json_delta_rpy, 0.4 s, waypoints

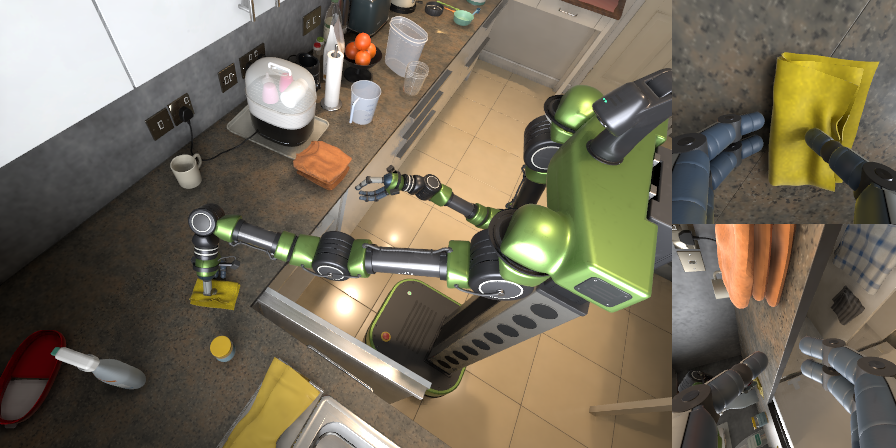R 508 -30 960, 75 51 -43, -35 -24 -90, 28, tips 0 -23 145, 12 22 146, -12 22 147. L 696 508 931, -3 4 -100, -46 89 5, 36, tips 0 27 145, 12 -26 146, -12 -26 147. Base. Camera 251 693 1903, 23 -49 -84, -84 -54 9

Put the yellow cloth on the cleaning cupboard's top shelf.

{"right": {"position": {"x": 0.0, "y": -0.1, "z": 0.0}, "thumb": {"thumb_x": 0.0, "thumb_y": -0.2, "thumb_z": 0.1}, "index": {"index_x": 0.0, "index_y": 0.1, "index_z": -0.1}}, "left": {"position": {"x": 0.2, "y": -0.1, "z": -3.6}, "grip": 0.28, "thumb": {"thumb_x": 0.0, "thumb_y": 0.1, "thumb_z": 0.0}, "index": {"index_x": 0.0, "index_y": 0.7, "index_z": 0.0}, "middle": {"middle_x": 0.0, "middle_y": 0.3, "middle_z": -0.1}}, "base": {"forward": -0.1, "left": 0.0, "turn_left": 0.0}}
